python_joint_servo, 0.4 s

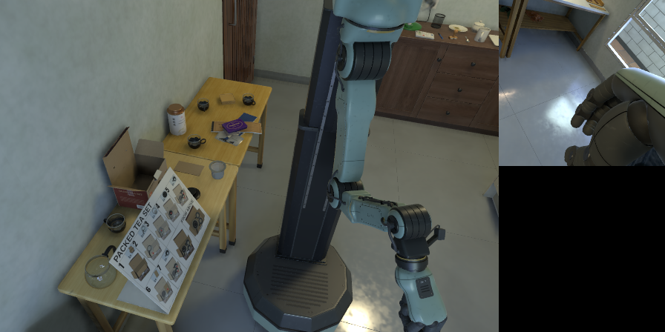R joints -16 13 120 4 -97 -5, 574 179 1071, 0 0 -100, 92 39 0, 26, tips 20 33 149, 31 79 150, 8 79 149, -14 48 80. Torso joints 767. Base. Camera 975 -179 1881, -72 -9 -68, -15 99 4
arm.servo_j([-0.284, 0.228, 2.100, 0.071, -1.684, -0.083])
arm.gripper.move(0.026)
arm.move_thumb(0.020, 0.033, 0.149)
arm.move_index(0.031, 0.079, 0.150)
arm.move_middle(0.008, 0.079, 0.149)
arm.move_ring(-0.014, 0.048, 0.080)
torso.move(0.767)
base.move(0.000, 0.000, 0.000)

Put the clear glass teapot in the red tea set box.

arm.servo_j([-0.284, 0.227, 2.102, 0.070, -1.684, -0.083])
arm.gripper.move(0.027)
arm.move_thumb(0.020, 0.034, 0.149)
arm.move_index(0.031, 0.078, 0.150)
arm.move_middle(0.009, 0.079, 0.150)
base.move(0.014, 0.000, -0.002)
